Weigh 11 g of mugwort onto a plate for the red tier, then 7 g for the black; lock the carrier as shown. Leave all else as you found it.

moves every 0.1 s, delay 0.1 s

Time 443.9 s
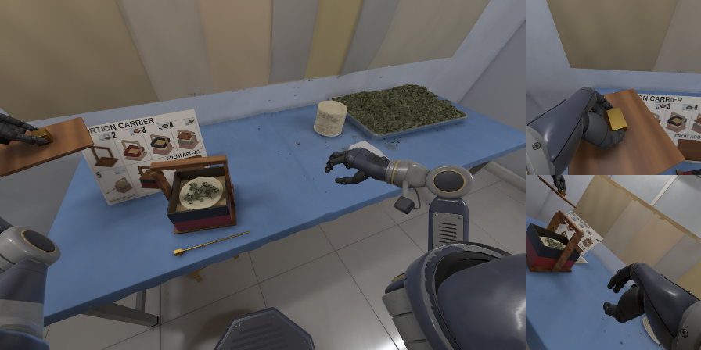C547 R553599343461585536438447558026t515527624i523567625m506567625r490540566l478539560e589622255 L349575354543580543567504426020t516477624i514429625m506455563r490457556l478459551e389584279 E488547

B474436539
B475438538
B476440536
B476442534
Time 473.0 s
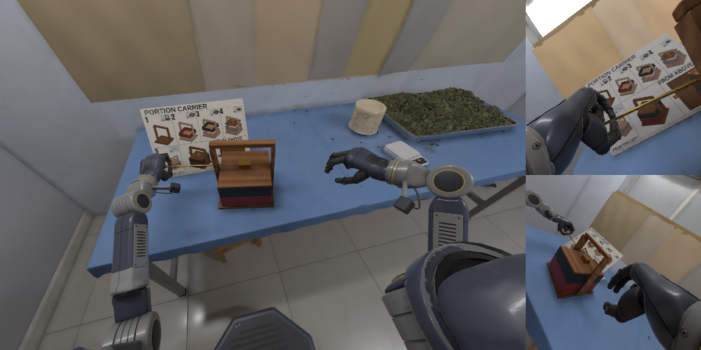C547 R553600343461585536438447558026t515527624i523567625m506567625r490540566l478539560e592622256 L413623375500574567516566427000t518463606i519448607m507455563r489457556l478458551e432631251 E488547

L521498500
L521499500
L521499500
L519499499
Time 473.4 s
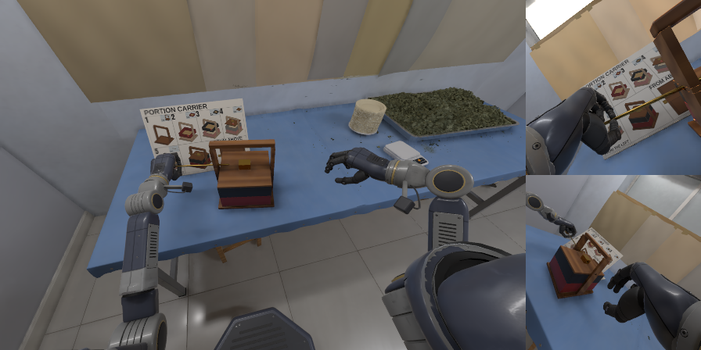C547 R553600343461585536438447558026t515527624i523567625m506567625r490540566l478539560e592622256 L423623375500574567515566427000t518463606i519448607m507455563r489457556l478458551e435632251 E488547

L515499499
L512499500
L511499500
L510499499
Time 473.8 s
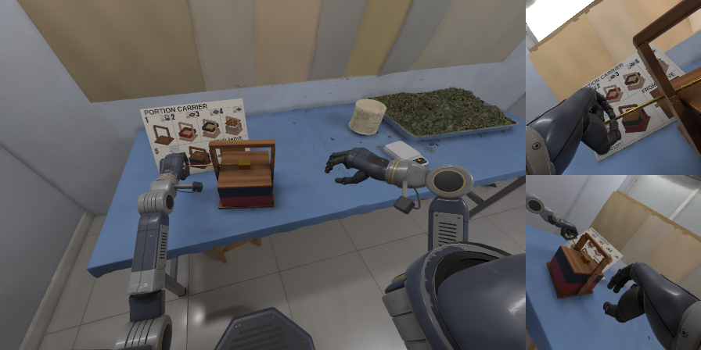C547 R553600343461585536438447558026t515527624i523567625m506567625r490540566l478539560e592622256 L429623376500574567515566427000t518463606i519448607m507455563r489457556l478458551e438633250 E488547

L510499499
L510499499
L513500499
L517500500
